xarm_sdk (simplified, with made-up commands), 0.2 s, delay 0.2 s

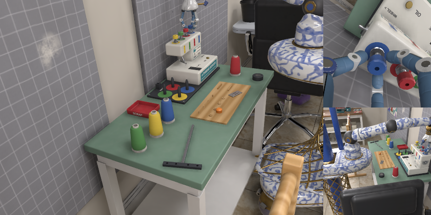R 699 -76 999, 1 0 -100, -11 99 0, 32, tips 0 -24 147, 21 12 146, -21 13 146. Base. Camera -97 1457 1470, 49 -71 -50, -85 -52 -10
arm.set_servo_cartesian([699.2, -75.9, 998.7, 179.9, 0.4, -173.8])
arm.set_gripper_position(193)
arm.move_thumb(0.0, -24.3, 146.5)
arm.move_index(20.6, 11.9, 146.2)
arm.move_middle(-20.7, 12.8, 146.2)
base.move(0.0, 0.0, 0.0)

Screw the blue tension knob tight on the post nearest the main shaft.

arm.set_servo_cartesian([699.4, -75.5, 998.9, 180.0, 0.6, -120.1])
arm.set_gripper_position(192)
arm.move_thumb(0.0, -23.8, 146.5)
arm.move_index(20.0, 11.4, 146.1)
arm.move_middle(-20.9, 12.7, 146.1)
base.move(0.1, 0.1, 0.0)
